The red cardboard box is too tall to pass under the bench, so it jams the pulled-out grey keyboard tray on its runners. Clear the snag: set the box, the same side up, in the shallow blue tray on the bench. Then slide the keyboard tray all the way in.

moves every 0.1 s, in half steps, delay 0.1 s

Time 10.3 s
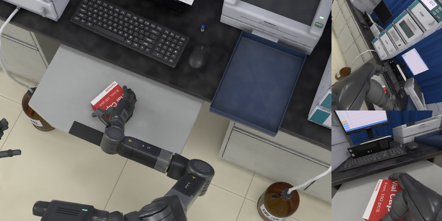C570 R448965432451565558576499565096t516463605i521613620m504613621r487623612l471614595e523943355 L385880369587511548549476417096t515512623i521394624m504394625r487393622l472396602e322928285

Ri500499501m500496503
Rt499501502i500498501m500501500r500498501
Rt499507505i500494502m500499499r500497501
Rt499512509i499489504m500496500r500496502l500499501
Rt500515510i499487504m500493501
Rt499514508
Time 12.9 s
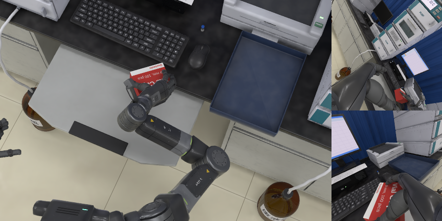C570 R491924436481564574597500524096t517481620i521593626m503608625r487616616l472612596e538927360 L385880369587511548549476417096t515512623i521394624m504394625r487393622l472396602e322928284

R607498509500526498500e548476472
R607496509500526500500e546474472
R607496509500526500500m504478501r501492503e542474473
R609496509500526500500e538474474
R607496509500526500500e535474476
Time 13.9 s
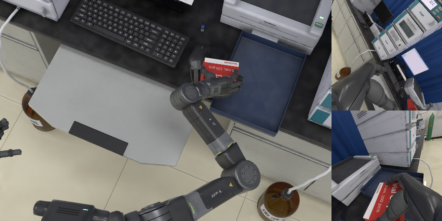C570 R550924443516564575598500479096t517481620i521593626m504608625r487615616l472612596e556915348 L385880369587511548549476417096t515512623i521394624m504394625r487393622l472396602e322928285

R603504510500526500500e506486499
R597516509500524500500e500496502
R582532507500522498500e495506505
R564548506500518498500e489516506
R539556504502512500500e488520504
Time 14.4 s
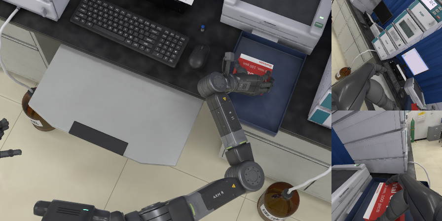C570 R576930445532565569591500458096t517481620i521593626m504608625r487615616l472612596e556914349 L385880369587511548549476417096t515512623i521394624m504394625r487393622l472396602e322928284

R522556500
R508546499500504498500t496511502i498499500m503477501
R502532498
R498518498500500500500
R498512498m503481501
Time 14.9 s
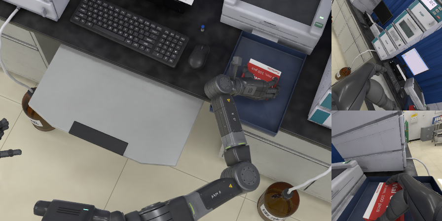C570 R581941446536564568589499454096t518481620i522593626m504608625r488613617l472612596e554918348 L385880369587511548549476417096t515512623i521394624m504394625r487393622l472396602e322928284

hold
Rm503478501r499495503
hold
R496510501498500502500
R494510503496500499500m503479501r498492503
R492512503495500495500
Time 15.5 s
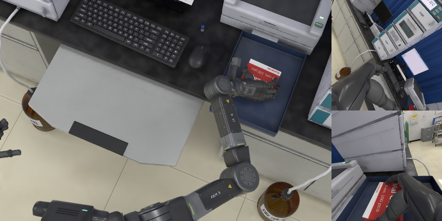C570 R581941446537564568589498454096t519481620i522593626m504608625r489614617l472612596e554919349 L385880369587511548549476417096t515512623i521394624m504394625r487393622l472396602e322928285

R490512504495500495500
R492512503495500495500m502478501r499493503
R492512503497500496500
R494510503498500498500
hold
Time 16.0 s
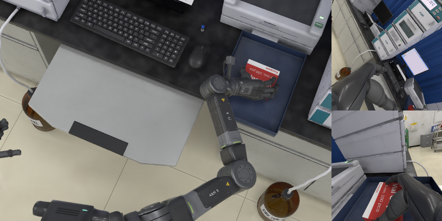C570 R579943447541563565588490454096t519481620i522593626m504608625r488613617l472612596e552920351 L385880369587511548549476417096t515512623i521394624m504394625r487393622l472396602e322928285

hold
R498508500
hold
Re493512497
Re479534495
Re465554495
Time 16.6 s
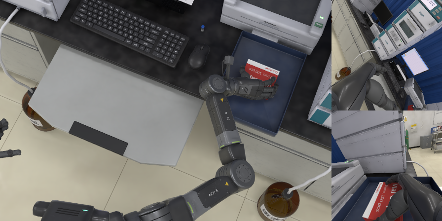C570 R579943447542564565588489454096t519481620i522593626m504608625r488613617l472612596e550923351 L385880369587511548549476417096t515512623i521394624m504394625r487393622l472396602e322928284

Re455560499
Re449558500
Re444554503
Re438550506
Re435546510
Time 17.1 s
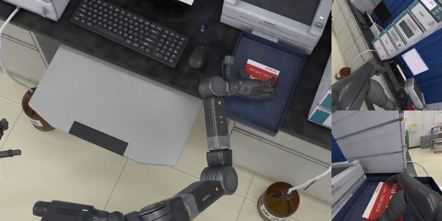C570 R579943447542564565588489454096t519481620i522594626m504608625r488613617l472612596e537937351 L385880369587511548549476417096t515512623i521394624m504394625r487393622l472396602e322928284

Re431542513
Re428536516
Rm502484502e426528518
Rt497504501i499499500m501491501r500497501e446518515
Rt500499500i500501500m500500499r500501500
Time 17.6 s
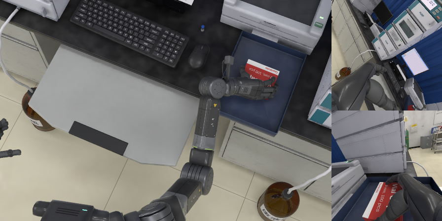C570 R579943447542564565588489455096t519481620i522594626m504609625r488614617l472612596e521944355 L385880369587511548549476417096t515512623i521394624m504394625r487393622l472396602e322928285

R500506500t500499499m500501499r500501499l500501499
Rt500499499i499502500m500501499r499501499l500502498
Rt500498498i499503500m500501499r499501499l500503497
Rt499497498i499501501m500503498r499503498l500503498
R498488498t499491494i498518493m500508494r499508494l498511489
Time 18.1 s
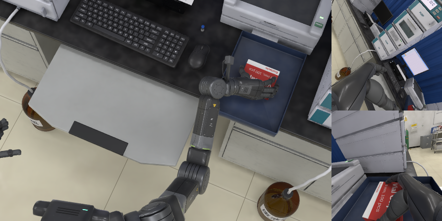C570 R579943447541564565588489454096t519477617i523597627m504612623r489617615l472613596e520944356 L385880369587511548549476417096t515512623i521394624m504394625r487393622l472396602e322928285

R495466497t496488490i498530483m500513489r499512490l497512487
R493434493500498502500t497489490i498531479m500515488l498508491
R486414488500494502500i500517486m500510492r500507494l499504496
R465410481500488502500
R441420475500484502500t499500500i500499500r500502499
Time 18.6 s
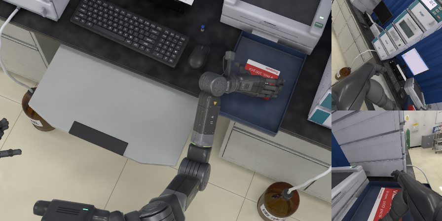C570 R576927445537565567590491458096t516464606i521629608m504629610r488630604l469625584e520942358 L385880369587511548549476417096t515512623i521394624m504394625r487393622l472396602e322928285

R418448470500482502500t499501501i500499501r500500501e486514488
R404476469500480502500r500499502l500500499e478526477
R396498468498478502500l500500499e461536472
R395508466498478502500e451538471
R394508468500480502500l500501498e453534471
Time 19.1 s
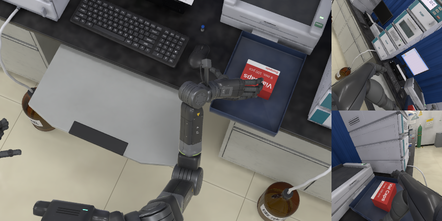C570 R551921437523565572597492476096t515465607i521628608m504629609r488630606l470622587e512949353 L385880369587511548549476417096t515512623i521394624m504394625r487393622l472396602e322928284

R394510468500480502500e461530470
R394510468498478502500e463526469
R396512468498478502500e463524471
R396510468498478502500e463522471
R396510470498480502500e463518473
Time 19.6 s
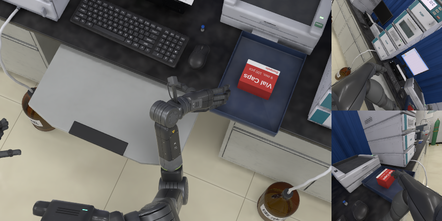C570 R522924428508566575600494494096t515465607i521628608m504629609r488630606l471622588e502956345 L385880369587511548549476417096t515512623i521394624m504394625r487393622l472396602e322928285

R396510470498480502500e463516473
R396512470499478504500e478514477
R396512470501478504500e480512477
R398512468498478502500e472512474
R399516465498478502500e467512469
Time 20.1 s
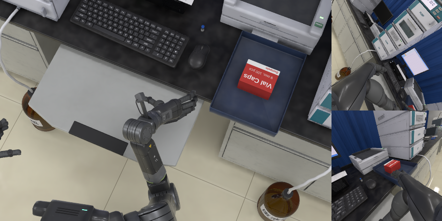C570 R494927420493566574599496513096t515465607i521628608m504629609r488630606l471622588e495959339 L385880369587511548549476417096t515512623i521394624m504394625r487393622l472396602e322928285

R401520463498478502500e468514465
R402524459501480504500e471514460
R404526459501480504500e475514455
R408530456498478502500e480512451
R412534453498478502500e486510448
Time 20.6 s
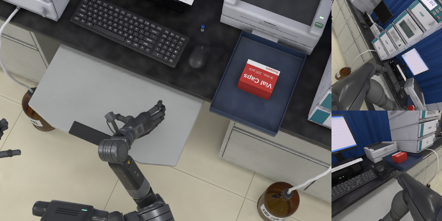C570 R468934409478567571595498532096t515465607i521628608m504629609r488630606l471622588e487963328 L385880369587511548549476417096t515512623i521394624m504394625r487393622l472396602e322928285

R415538451498478502500e491510445
R417542448499478504500e497510442
R421546448499480504500e505508442
R422550446498478502500e511506444
R424552443500480502500e514504445
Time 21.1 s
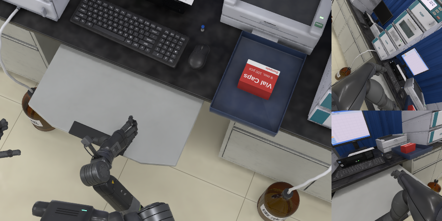C570 R445945394464567565587500549096t515465607i521628608m504629609r488630606l471622588e487965313 L385880369587511548549476417096t515512623i521394624m504394625r487393622l472396602e322928284

R428552443501482504500e512502449
R428554443498484502500e507500454
R428554445498486502500e503498469
R433564450e511500494
R443574458500494500500e512500498
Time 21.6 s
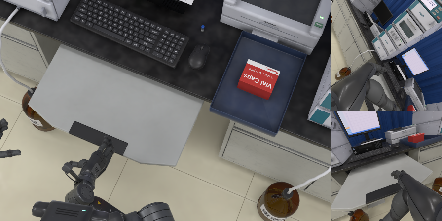C570 R425960379455566560580501559096t515465607i521628608m504629609r488630606l471622588e489965304 L385880369587511548549476417096t515512623i521394624m504394625r487393622l472396602e322928284

R462578476e509500493
R478580489e511500492
R494570503
R501558508
R506544509
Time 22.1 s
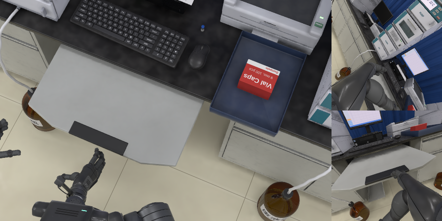C570 R419980376454566560580501561096t515465607i521628608m504629609r488630606l471622588e492965303 L385880369587511548549476417096t515512623i521394624m504394625r487393622l472396602e322928285

R505534507
R505520505
hold
hold
hold
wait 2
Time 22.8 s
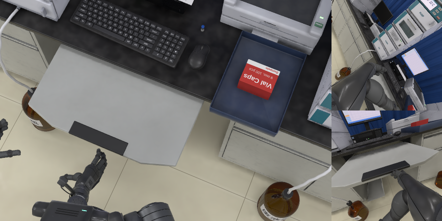C570 R420985377454566559579501561096t515465607i521628608m504629609r488630606l471622588e493965303 L385880369587511548549476417096t515512623i521394624m504394625r487393622l472396602e322928284

hold
R500500502
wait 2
R494500511
R487504518502502500500
R483506523
R488506524e487500522
R501502534
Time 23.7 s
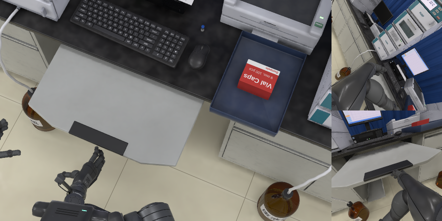C570 R417986381455566560580500560096t515465607i521628609m504629609r488630606l471622588e489965306 L385880369587511548549476417096t515512623i521394624m504394625r487393622l472396602e322928284

R518498548
R528500564
R535500580i502502499e528498560
R538500589i503503498e537494577
R541500593e534492572
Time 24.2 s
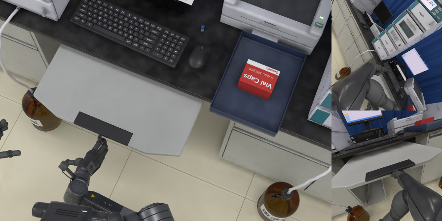C570 R422986395455565561580500560096t515465607i520627609m504629609r488630606l471622588e494964319 L385880369587511548549476417096t515512623i521394624m504394625r487393622l472396602e322928285

R541498595e528488562
R541498593i503503498e528484564
R541496591e526484561
R540498587e520484551
R537498577i503503498
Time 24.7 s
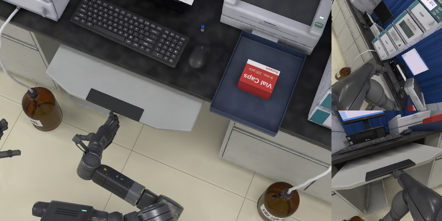C570 R432986419455566560580500560096t515465607i520627609m504629609r488630606l471622588e499961334 L385880369587511548549476417096t515512623i521394624m504394625r487393622l472396602e322928285

R533496568
R527496556i503503498
R522496547i503504498
R518498536
R512498524
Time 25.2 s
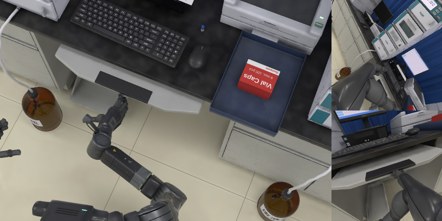C570 R438986434455566560580501560096t515465607i521628608m504629609r488630606l471622588e501958341 L385880369587511548549476417096t515512623i521394624m504394625r487393622l472396602e322928284

R508498513
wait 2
Ri501503498
hold
R503498504
R505498507
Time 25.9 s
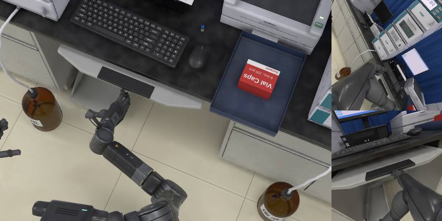C570 R439986437455566560580500560096t515465607i522628608m504629609r488630606l471622588e501958342 L385880369587511548549476417096t515512623i521394624m504394625r487393622l472396602e322928284

R506498511i501503498
R506498511
R506498511i501503498
R508498511
R508498511
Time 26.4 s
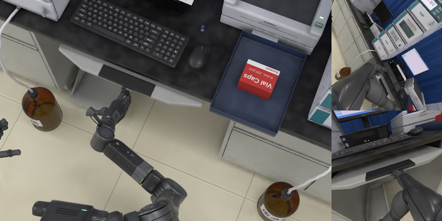C570 R440986439455566560580500560096t515465607i521628608m504629609r488630606l471622588e500957343 L385880369587511548549476417096t515512623i521394624m504394625r487393622l472396602e322928284

R508500515i501504498e508494513
R500500500i502506497
hold
Ri503507496
Ri503505497 L502498500
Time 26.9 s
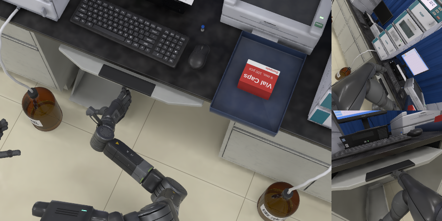C570 R440986439455566561581500559096t515465607i520628609m504629609r488630606l471622587e501957344 L385880369587511548549476417096t515512623i521394624m504394625r487393622l472396602e322928285

R505502503
Rl499502497
R504500501i503504496
R498498488i503504496
R489496471
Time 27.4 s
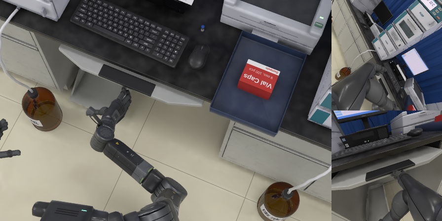C570 R440986439455566561580500559096t515465607i521629608m504629609r488630606l470622588e501957343 L385880369587511548549476417096t515512623i521394624m504394625r487393622l472396602e322928285

R478494449i501501499
R472490436i498497502
R470490428i498496503
R470490426
R474490435
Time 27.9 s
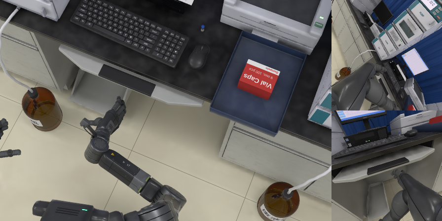C570 R434984424455566560580500560096t515465607i522629608m504629609r488630606l470622588e499961334 L385880369587511548549476417096t515512623i521394624m504394625r487393622l472396602e322928285

R477490447
R481494458e501502492
R487496468e509496509
R496498485e510496511
hold
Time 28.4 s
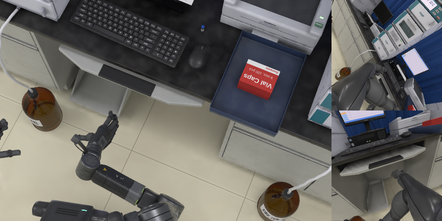C570 R429982412455566560580500560096t515465607i521628608m504629609r488630606l470622588e499961332 L385880369587511548549476417096t515512623i521394624m504394625r487393622l472396602e322928284

hold
hold
hold
hold
hold
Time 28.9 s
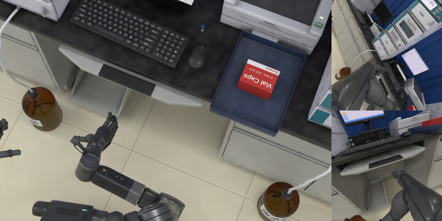C570 R429982412455566560580500560096t515465607i521628608m504629609r488630606l470622588e499961332 L385880369587511548549476417096t515512623i521394624m504394625r487393622l472396602e322928285

hold
hold
hold
hold
hold
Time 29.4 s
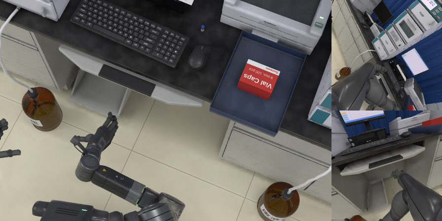C570 R429982412455566560580500560096t515465607i521628608m504629609r488630606l470622588e499961332 L385880369587511548549476417096t515512623i521394624m504394625r487393622l472396602e322928285

done
